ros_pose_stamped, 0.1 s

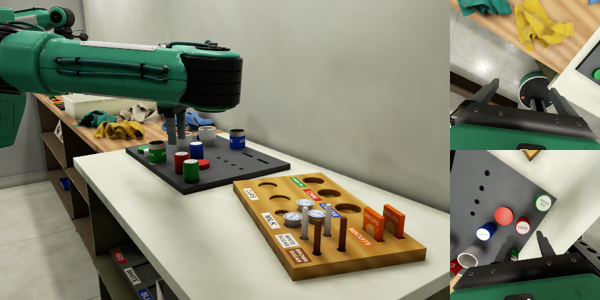R 455 -307 118, 1 -1 -100, -94 -35 0, 49. L 517 287 241, 0 0 -100, 0 -100 0, 110. Base. Camera -272 -1045 378, 75 60 -28, 62 -79 -2
right_pose: {position: {x: 0.4546, y: -0.3071, z: 0.1184}, orientation: {x: 0.821, y: -0.571, z: 0.005, w: 0.000}}
right_gripper: {position: 0.0492}
left_pose: {position: {x: 0.5169, y: 0.2873, z: 0.2410}, orientation: {x: -1.000, y: 0.000, z: 0.001, w: 0.000}}
left_gripper: {position: 0.1100}
base: {forward: 0.0000, left: 0.0000, turn_left: 0.000}

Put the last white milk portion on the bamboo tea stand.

right_pose: {position: {x: 0.4691, y: -0.2536, z: 0.1180}, orientation: {x: 0.813, y: -0.582, z: 0.004, w: 0.000}}
left_pose: {position: {x: 0.5169, y: 0.2875, z: 0.2408}, orientation: {x: -1.000, y: 0.000, z: 0.001, w: 0.000}}
